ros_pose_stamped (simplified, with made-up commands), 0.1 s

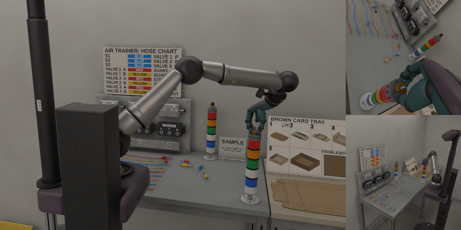R 372 -472 307, 0 1 -100, 73 68 0, 19, tips 16 28 124, 24 63 125, 7 63 124, -10 41 58, -22 41 53. Base. Camera -801 -381 641, 95 20 -24, 21 -98 1
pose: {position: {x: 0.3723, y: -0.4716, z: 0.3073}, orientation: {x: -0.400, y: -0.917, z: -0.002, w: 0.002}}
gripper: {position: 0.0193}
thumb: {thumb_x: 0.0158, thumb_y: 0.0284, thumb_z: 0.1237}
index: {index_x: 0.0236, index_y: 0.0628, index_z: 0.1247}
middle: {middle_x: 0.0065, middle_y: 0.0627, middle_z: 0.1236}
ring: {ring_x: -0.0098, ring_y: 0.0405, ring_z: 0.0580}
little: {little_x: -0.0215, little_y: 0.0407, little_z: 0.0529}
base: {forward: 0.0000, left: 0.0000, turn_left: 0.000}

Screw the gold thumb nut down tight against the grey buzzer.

pose: {position: {x: 0.3721, y: -0.4701, z: 0.3075}, orientation: {x: -0.472, y: -0.882, z: -0.002, w: 0.002}}
gripper: {position: 0.0042}
thumb: {thumb_x: 0.0184, thumb_y: 0.0562, thumb_z: 0.1127}
index: {index_x: 0.0218, index_y: 0.0481, index_z: 0.1190}
middle: {middle_x: 0.0057, middle_y: 0.0540, middle_z: 0.1201}
ring: {ring_x: -0.0099, ring_y: 0.0411, ring_z: 0.0566}
little: {little_x: -0.0212, little_y: 0.0411, little_z: 0.0522}
